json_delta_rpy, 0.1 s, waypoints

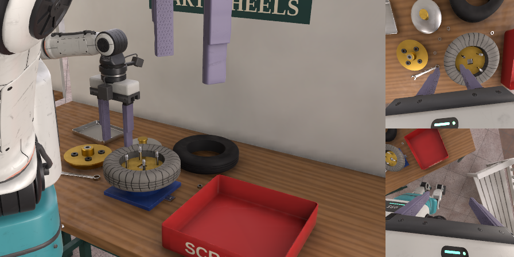R 280 -277 492, 0 0 -100, 0 -100 0, 128. L 354 303 136, 0 0 -100, 53 -85 0, 64. Base. Camera 53 -747 620, 41 82 -39, 90 -44 1

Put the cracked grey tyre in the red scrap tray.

{"right": {"position": {"x": 0.3, "y": -0.6, "z": -0.5}}, "left": {"position": {"x": 0.0, "y": 0.0, "z": -30.0}, "rotation": {"roll": -0.1, "pitch": -0.2, "yaw": -0.3}}, "base": {"forward": 0.3, "left": -0.1, "turn_left": 0.0}}
